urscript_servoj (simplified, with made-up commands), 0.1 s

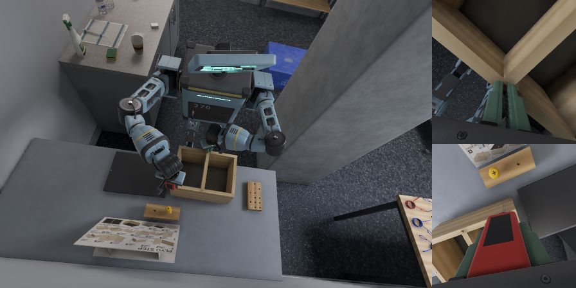R joints 119 21 -95 69 103 -96 58, 561 -143 1143, -1 -1 -100, -17 -98 1, 42. L joints 111 14 -109 126 -95 72 -41, 278 24 957, 1 0 -100, 46 -89 1, 6. Torso joints 492. Base. Camera 847 -61 2058, -49 10 -87, -7 99 15
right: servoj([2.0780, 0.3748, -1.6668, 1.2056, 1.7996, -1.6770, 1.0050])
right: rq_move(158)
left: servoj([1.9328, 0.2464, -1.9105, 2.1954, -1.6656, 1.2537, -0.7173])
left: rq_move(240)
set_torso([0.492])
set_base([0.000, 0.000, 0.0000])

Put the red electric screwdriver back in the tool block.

right: servoj([2.0819, 0.3750, -1.6651, 1.2049, 1.8005, -1.6798, 1.0046])
right: rq_move(181)
left: servoj([1.9249, 0.2433, -1.9199, 2.1917, -1.6777, 1.2485, -0.7147])
left: rq_move(254)
set_base([0.000, 0.000, -0.0004])
